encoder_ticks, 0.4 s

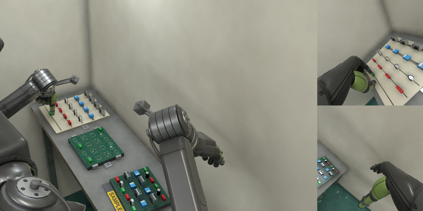R joints 65 66 -38 131 -111 97 -127, 411 -269 309, 0 0 -100, 100 0 0, 96, tips 15 -12 123, 21 106 124, 4 106 125, -13 107 122, -28 104 102. L joints 8 30 3 108 -3 -101 65, 427 447 54, 1 -1 -100, -36 -93 1, 12, tips 15 -28 125, 15 -65 125, 7 -44 74, -10 -41 66, -22 -39 60. Torso joints 451. Base. Camera -88 -646 940, 57 57 -59, 73 -68 6
2787,2804,1611,3541,786,3157,602,96,15,-12,123,21,106,124,4,106,125,-13,107,122,-28,104,102,2144,2395,2079,3272,2015,896,2784,12,15,-28,125,15,-65,125,7,-44,74,-10,-41,66,-22,-39,60,451,0,0,2048

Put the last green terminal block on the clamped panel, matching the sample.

2789,2804,1613,3541,789,3160,602,96,15,-12,123,21,106,124,4,106,125,-13,107,122,-28,104,102,2203,2375,2079,3179,1954,841,2876,12,15,-28,125,15,-66,125,7,-44,73,-10,-41,65,-21,-40,59,450,0,0,2048
